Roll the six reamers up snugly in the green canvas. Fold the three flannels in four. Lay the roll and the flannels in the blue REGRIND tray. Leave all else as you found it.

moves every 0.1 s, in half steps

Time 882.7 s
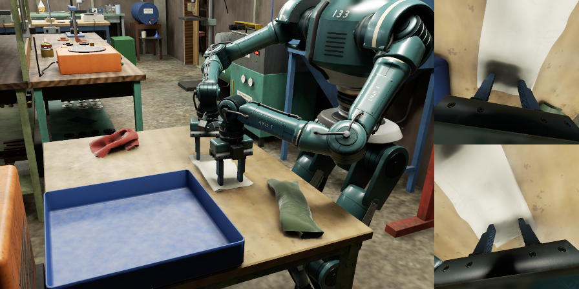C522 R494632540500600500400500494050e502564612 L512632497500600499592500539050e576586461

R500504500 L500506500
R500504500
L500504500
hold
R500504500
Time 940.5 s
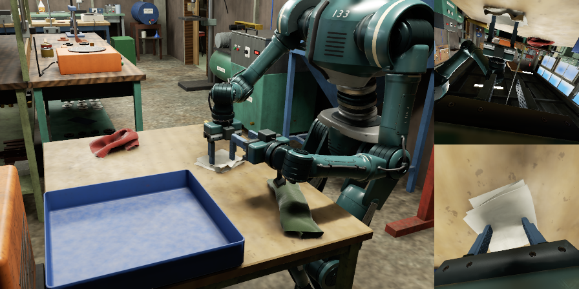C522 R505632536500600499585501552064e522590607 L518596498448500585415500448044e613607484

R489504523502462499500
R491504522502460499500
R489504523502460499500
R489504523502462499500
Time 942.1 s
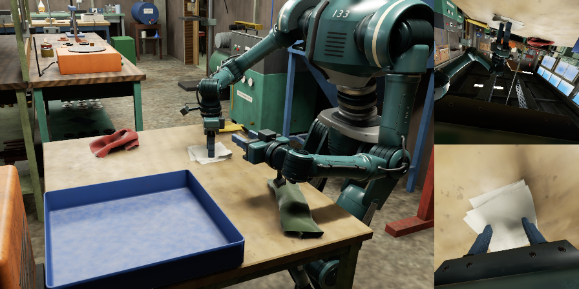C522 R495632553500600499489501599064e514578626 L518596498448500585415500448044e613607484

R488504524503462501500
R485504523502460499500
R485504523502460499500
R486504525500462500500
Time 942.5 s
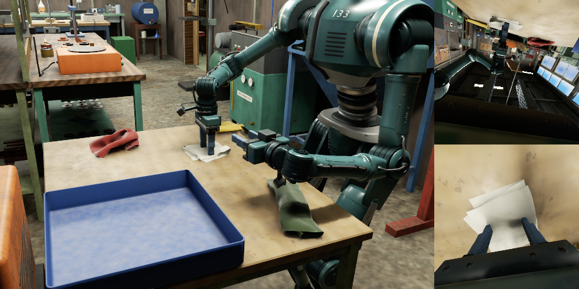C522 R492632557500600499462501592064e513575629 L518596498448500585415500448044e613607484

R486504525500462500500
R485504523500462500500
R485504523503462501500
R487504522503460501500
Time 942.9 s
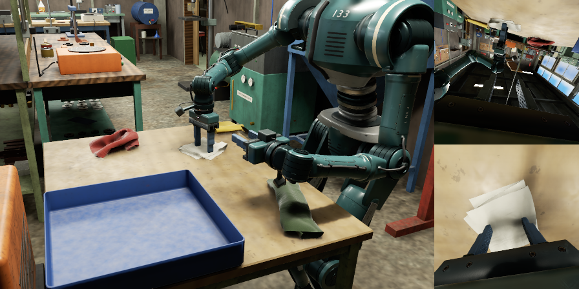C522 R490632561500600499441501580064e513572633 L518596498448500585415500448044e613607484

R487504522500460500500
R486504525500462500500
R486504525500462500500
R487504522500460500500
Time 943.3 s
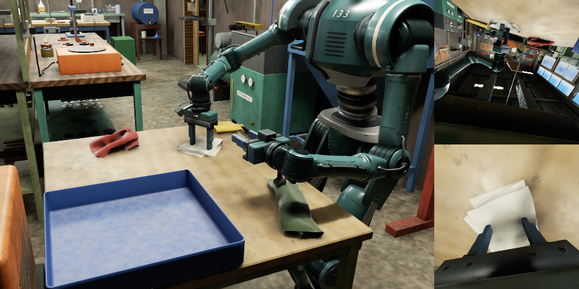C522 R487632566500600499421501561064e513569636 L518596498448500585415500448044e613607484

R488504520502460499500
R488504520502462499500
R488504520500462500500
R488504521500462500500
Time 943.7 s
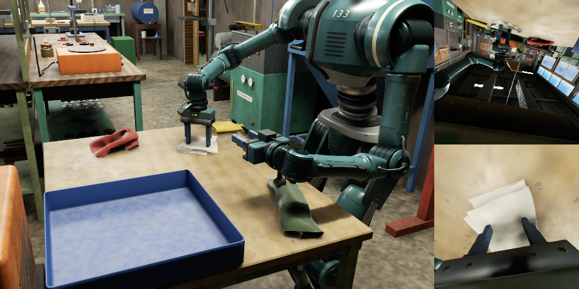C522 R484632570501600500406501533063e513567638 L518596498448500585415500448044e613607484

R488504521500460500500
R490504521500460500500
R489504519500462500500
R489504519500462500500
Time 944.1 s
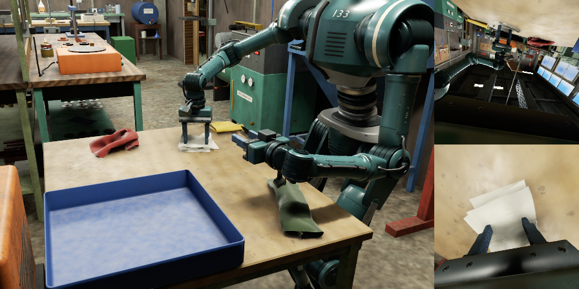C522 R482632574501600500400501505063e513565641 L518596498448500585415500448044e613607484

R489504519500462500500
R491504518500466500500
R492504515500474500500
R494504510500484500500
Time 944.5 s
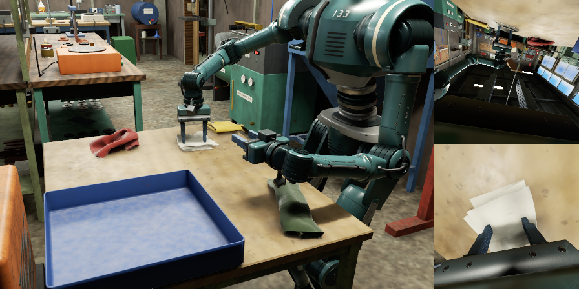C522 R481632577500600499401500483063e513563643 L518596498448500585415500448044e613607484

R496504506501490502500
R497504504
hold
hold
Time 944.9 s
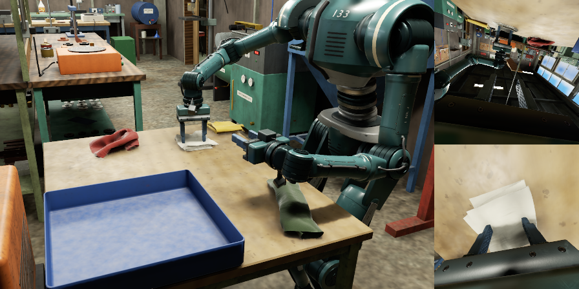C522 R480632578500600500403500477064e513563643 L518596498448500585415500448044e613607484

R498498501500500500493
R498494501500502500500
R493482499500506500500
R487470497499510503493
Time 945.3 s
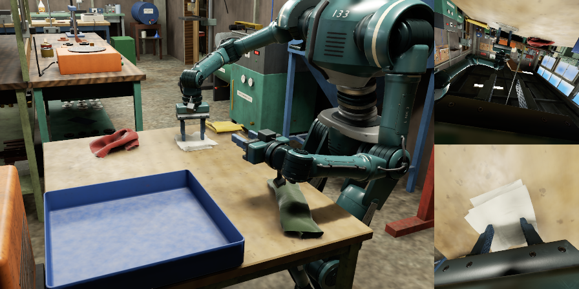C522 R480630578500600500402500479057e513562643 L518596498448500585415500448044e613607484

R477466494497518504500
R469470491496526504500
R461476488495532507500
R460480487495534507500
